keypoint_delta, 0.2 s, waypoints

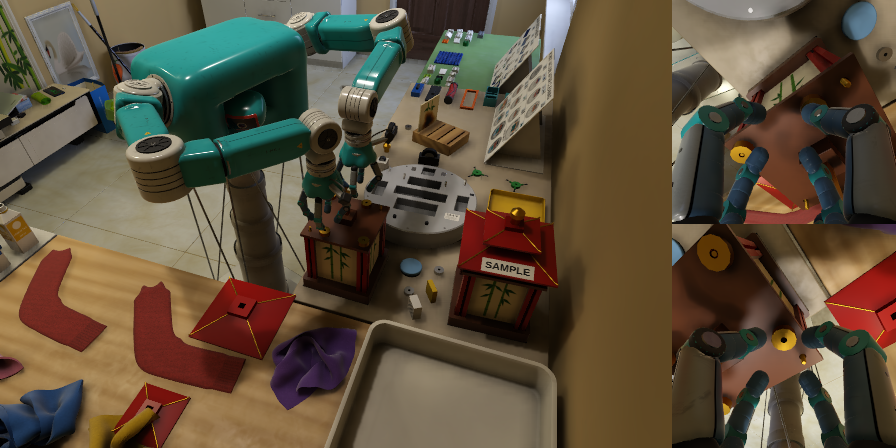R -41 638 744, 1 100 0, -98 1 21, 41, tips 0 -27 123, 27 0 123, 0 27 123, -28 0 123. L 37 644 864, 0 100 0, 97 0 -25, 42, tips 0 28 123, 28 0 123, 0 -28 123, -28 0 123. Base. Camera 872, -2 66 75, 100 2 0

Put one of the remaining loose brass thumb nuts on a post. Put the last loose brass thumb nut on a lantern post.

R498509503496500512502500487t500501500i500500500m500501500r500500500 L517499481494500532504500466t500499500i500500500m500500500r500500500 B500500500
